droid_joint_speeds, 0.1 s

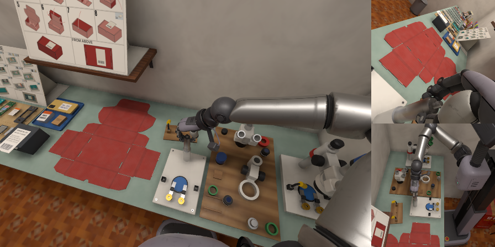R joints 119 39 55 120 -71 -30 -10, 406 25 200, 0 0 -100, 24 97 0, 18, tips 12 23 104, 21 52 106, 6 54 105, -8 34 48. Torso joints 819. Base. Camera 124 5 682, 59 5 -81, 8 -100 0

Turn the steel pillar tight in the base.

[0.48, -0.36, -0.41, 0.32, -1.83, 0.19, 2.90, 0.97, 0.000, 0.000, 0.000, 0.000, 0.000, 0.000, 0.000, 0.000, 0.000, 0.000, 0.000, 0.000, 0.000, 0.000, 0.000, 0.00]
